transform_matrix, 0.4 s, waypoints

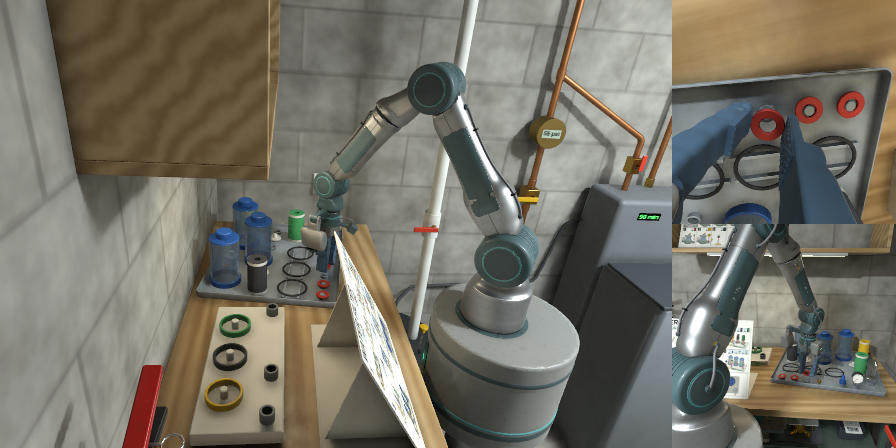R 504 -30 49, 0 10 -100, 0 100 10, 34. Base. Camera 51 1014 720, 34 -84 -42, -91 -40 7
matrix: -1.000 -0.003 0.000 0.504 -0.003 0.995 0.097 -0.030 0.000 0.097 -0.995 0.049; gripper: 0.034
base: 0.000 0.000 0.000

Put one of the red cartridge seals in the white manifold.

matrix: -1.000 -0.002 0.001 0.497 -0.002 0.996 0.089 0.105 -0.001 0.089 -0.996 0.075; gripper: 0.033
